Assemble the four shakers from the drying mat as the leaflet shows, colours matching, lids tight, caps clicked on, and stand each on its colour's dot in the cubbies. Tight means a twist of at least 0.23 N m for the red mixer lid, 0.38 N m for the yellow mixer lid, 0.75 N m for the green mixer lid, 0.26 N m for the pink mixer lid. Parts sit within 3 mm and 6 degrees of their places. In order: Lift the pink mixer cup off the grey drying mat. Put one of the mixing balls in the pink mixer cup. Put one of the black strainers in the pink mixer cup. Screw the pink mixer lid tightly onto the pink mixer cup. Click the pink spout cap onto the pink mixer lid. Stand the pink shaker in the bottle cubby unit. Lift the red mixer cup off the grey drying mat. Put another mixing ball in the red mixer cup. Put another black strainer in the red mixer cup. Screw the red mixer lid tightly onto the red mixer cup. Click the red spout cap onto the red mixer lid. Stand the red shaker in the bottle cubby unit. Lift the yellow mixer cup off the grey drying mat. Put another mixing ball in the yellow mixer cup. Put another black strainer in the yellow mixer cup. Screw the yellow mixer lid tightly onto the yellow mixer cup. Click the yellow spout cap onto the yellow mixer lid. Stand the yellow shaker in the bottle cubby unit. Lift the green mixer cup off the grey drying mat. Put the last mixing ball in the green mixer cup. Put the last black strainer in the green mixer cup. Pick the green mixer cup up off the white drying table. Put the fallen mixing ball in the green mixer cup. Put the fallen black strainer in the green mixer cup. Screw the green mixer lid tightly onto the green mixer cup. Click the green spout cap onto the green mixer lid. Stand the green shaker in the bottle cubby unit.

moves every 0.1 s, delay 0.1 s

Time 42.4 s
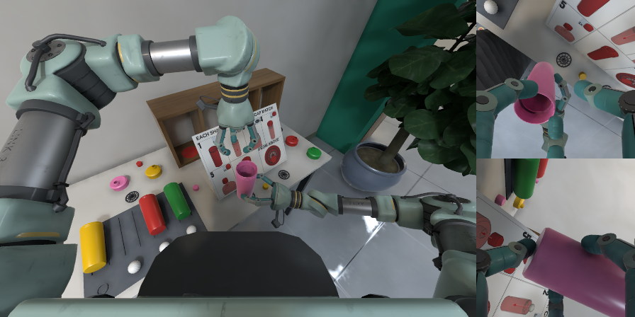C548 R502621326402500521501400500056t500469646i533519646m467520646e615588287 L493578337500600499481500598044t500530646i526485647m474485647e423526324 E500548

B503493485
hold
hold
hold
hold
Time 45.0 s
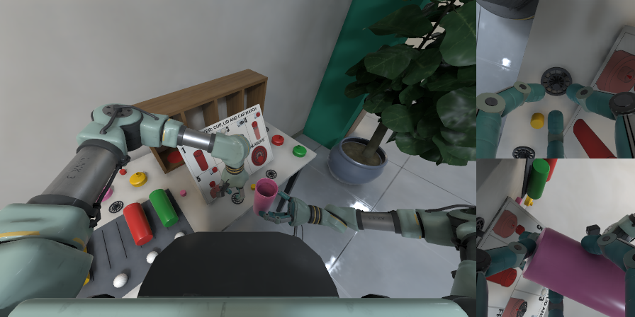C548 R517628315402500518500400501056t500469646i533519646m467520646e623585278 L492637334500600500400500500027t500522646i518490646m481489647e426555329 E500548

L506533513
L505537511501500499500
L503535506
L500529502
L499521500
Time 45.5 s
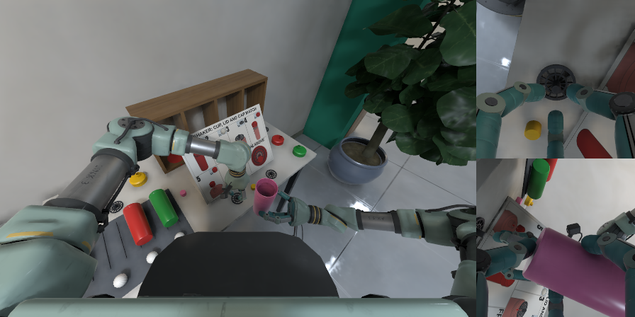C548 R517629315402500518500400501056t500469646i533519646m467520646e623585278 L494649339500600500400500500027t500522646i519490646m481489647e429564328 E500548

L499514499
hold
hold
hold
hold
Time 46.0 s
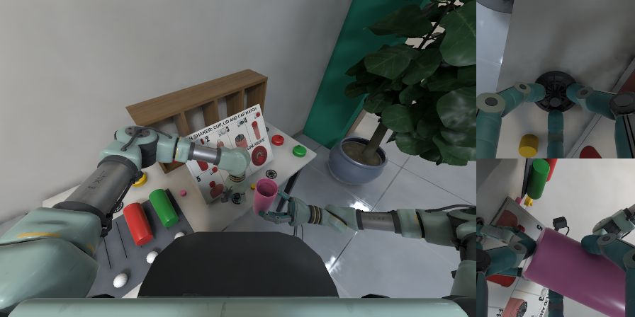C548 R517629315402500518500400501056t500469646i533519646m467520646e623585278 L494655339500600500400500500027t500522646i519490646m481489647e430569327 E500548

L499499498
hold
Lt500496500i496502500m504502500
hold
Lt500496500i496502500m504503500
Lt500496500i496502500m504503500
Lt500496500i496502500m504503500
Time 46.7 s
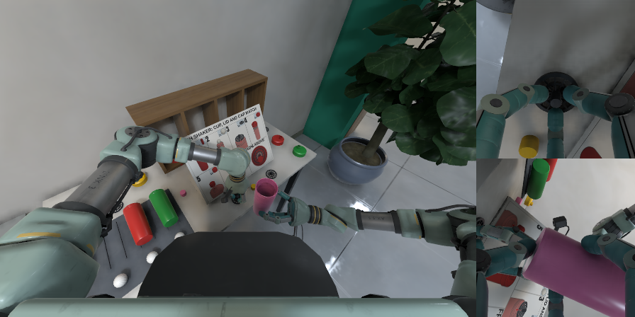C548 R517628315402500518500400501056t500469646i533519646m467520646e623585278 L494655339500600500400500500017t500517646i514492646m485492647e430569327 E500548

Lt500496500i496502500m505502500
Lt500496500i496502500m505502500
Lt500496500i496503500m505503500
Lt500499500i499501499m502501499
Lt500497498i495503497m506503496
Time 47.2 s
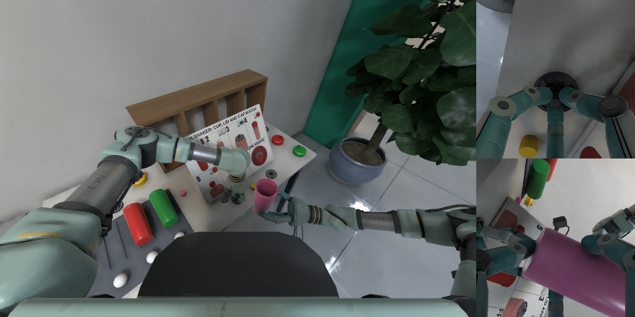C548 R517628315402500518500400501056t500469646i533519646m467520646e623585278 L494655339501600500400501500009t500513647i511494647m490494648e430569327 E500548

Lt500493496i490505494m510506493
hold
L499490499
L499475500501500501500i491505495m508505495
L498457502503499503500
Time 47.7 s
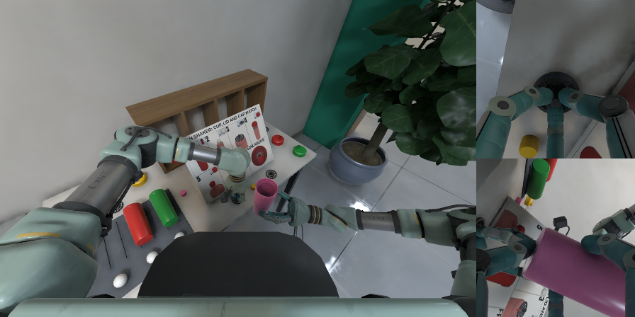C548 R517629315402500518500400501056t500469646i533519646m467520646e623585278 L494654339500600500400500500007t500512646i510494646m491495646e430569327 E500548

L497442505506497506500
L498434507508495508500
L499429509509494509500
L502428508509493509500
L506427506508493507500
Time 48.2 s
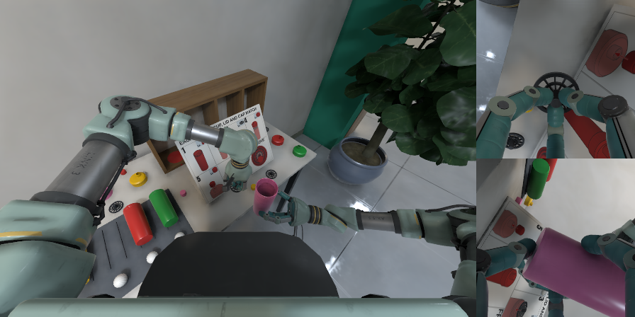C548 R517628315402500518501400501056t500469646i533519646m467520646e623585278 L494629342491599510401491494007t500512646i510494646m491495646e434545329 E500548

L510428500506492505500
L514430492504492502500
L518434482501492500500
L522438473499492498500
L526444464497491496500e517459484
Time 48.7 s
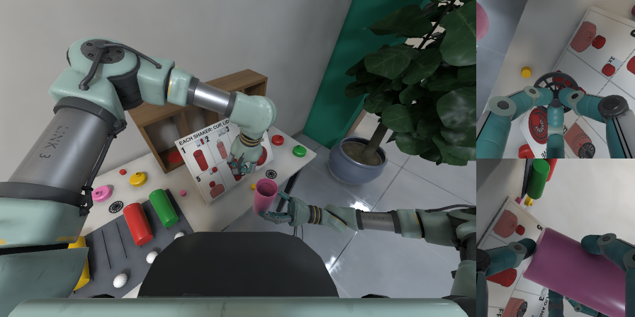C548 R517629315402500518500400501056t500469646i533519646m467520646e623585278 L499604340486598514402488484007t500512646i510494646m491495646e440526326 E500548

L528450457495491494500
L530457452494491492500
L530461449493491491500
L528471452493492492500
L522486460493493493500
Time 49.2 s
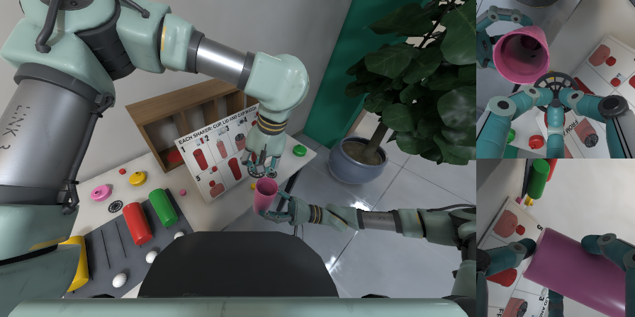C548 R516627315402500518500400501056t500469646i533519646m467520646e623584278 L512584321495600506404496471007t500512646i510494646m491495646e447507319 E500548

L515498473495496495500
L508503485
hold
hold
hold
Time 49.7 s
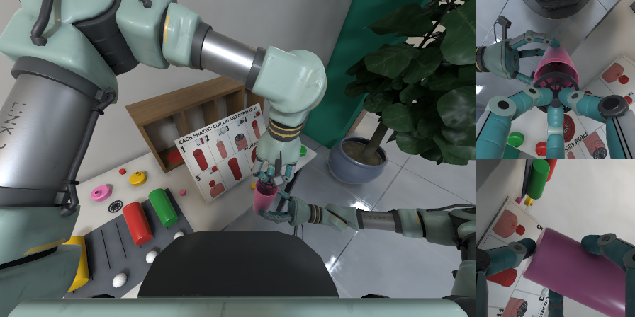C548 R516628315402500518500400501056t500469646i533519646m467520646e623584278 L516584315499600501405499468007t500512646i510494646m491495646e449507318 E500548

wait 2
L498505499498500499500
L497512500497499498500
L497517500
L497518500
L498518499t500493496m507505496
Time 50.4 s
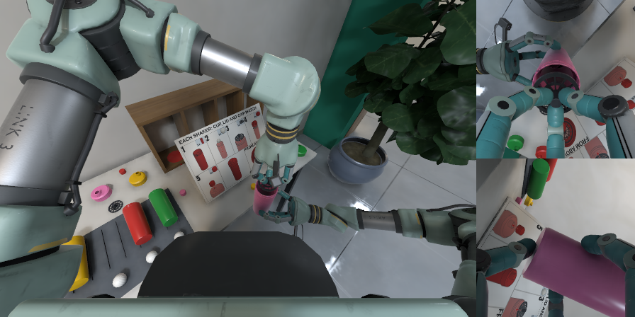C548 R516628315402500518500400501056t500469646i533519646m467520646e623584278 L516587315500600498405500467007t500512646i510494646m491495646e448511321 E500548

L499517499
L499516498
L499513499
L498508499
hold
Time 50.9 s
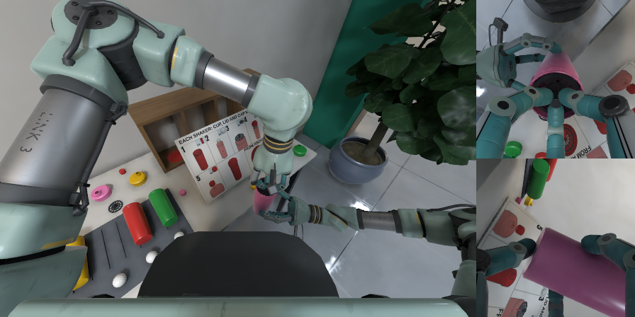C548 R516627315402500518500400500056t500469646i533519646m467520646e623584278 L515594315500600498405500467007t500512646i510494646m490495646e448514322 E500548

hold
hold
Lt500495498i494505496m506504497
Lt500498499i498502499m502501499
Lt500501500i501500500m499500500
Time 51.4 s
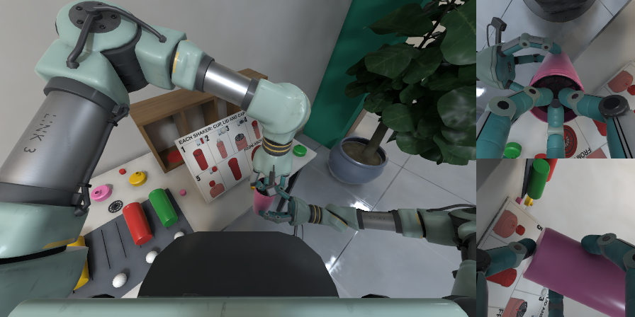C548 R516628315402500518500400500056t500469646i533519646m467520646e623584278 L515595315500600498406500467007t500512646i510494646m490495646e448515322 E500548

Lt500502500i502499500m498499500
Lt500503500i503498500m497498500
Lt500503500i503498500m497498500
Li503498500m496498500
Lt500502500
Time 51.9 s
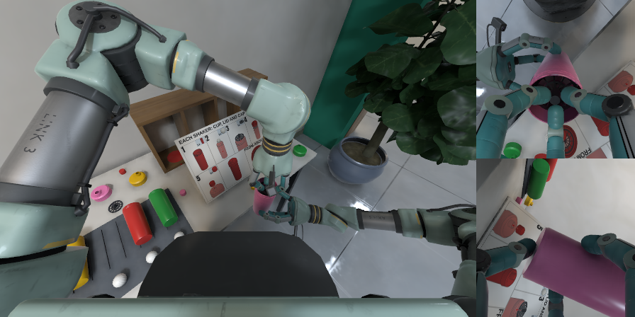C548 R516627315402500518500400501056t500469646i533519646m467520646e623584278 L515595315500600498405500467014t500516646i513492646m487493646e448515322 E500548

L499498499i502499500m498499500
L499490499
L500481499
L500474499
L500473498
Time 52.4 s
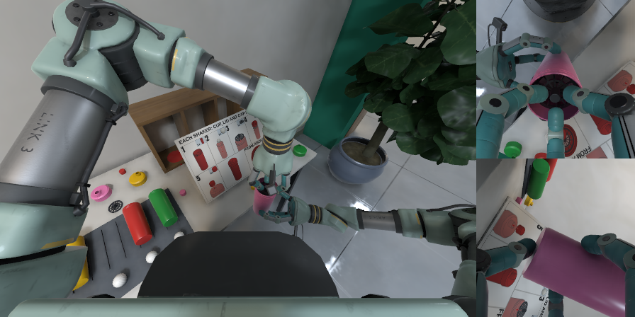C548 R516628315402500518500400501056t500469646i533519646m467520646e623584278 L515592315500600498405500467020t500518646i516491646m485491646e448512321 E500548

L499479498
hold
Lt500501500
hold
hold
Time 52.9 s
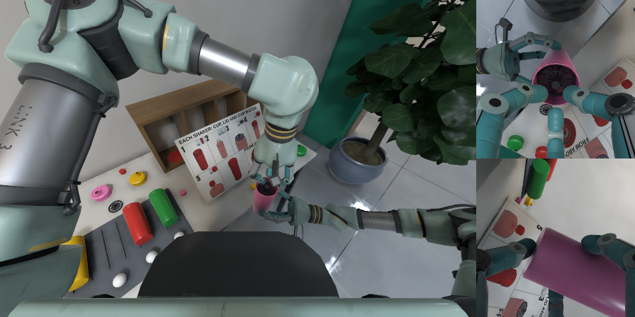C548 R516627315402500518500400501056t500469646i533519646m467520646e623584278 L515586315500600498405500467020t500518646i516491646m484491646e447509320 E500548

L480502503498493500500t500509500i508495500m492495500
L461505507495485501500t500517500i515491500m485491500
L440509512493476501500t500523500i521488500m479488500
L430510514492472502500t500525500i523487500m476486500
L426511515492470503500t500519500i518490500m482489500
